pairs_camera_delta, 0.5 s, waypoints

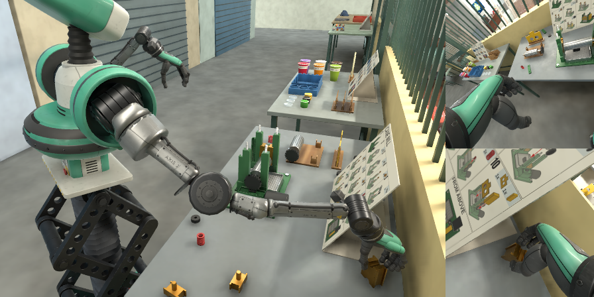R 395 297 870, 0 90 44, 96 -12 26, 44, tips 15 17 124, 21 76 125, 4 76 125, -13 77 122, -28 78 109. L -195 -262 1366, 1 90 43, -96 14 -26, 62, tips 15 -8 124, 21 -86 126, 4 -85 126, -12 -86 122, -28 -90 109. Base. Camera 706, -1 -90 -44

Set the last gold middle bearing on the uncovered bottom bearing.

R: position x=+0 y=+6 z=+3 rotation rx=-0.1 ry=+0.1 rz=-0.2 grip=-17 thumb thumb_x=+0 thumb_y=+11 thumb_z=+0 index index_x=+0 index_y=-9 index_z=+0 middle middle_x=+0 middle_y=-10 middle_z=+0 ring ring_x=+0 ring_y=-11 ring_z=+0 little little_x=+0 little_y=-11 little_z=+0 | L: position x=+0 y=+0 z=+0 grip=-1 thumb thumb_x=+0 thumb_y=+0 thumb_z=+0 index index_x=+0 index_y=+0 index_z=+0 middle middle_x=+0 middle_y=-1 middle_z=+0 ring ring_x=+0 ring_y=+0 ring_z=+0 little little_x=+0 little_y=+0 little_z=+0 | base forward=+0 left=+0 turn_left=+0.0
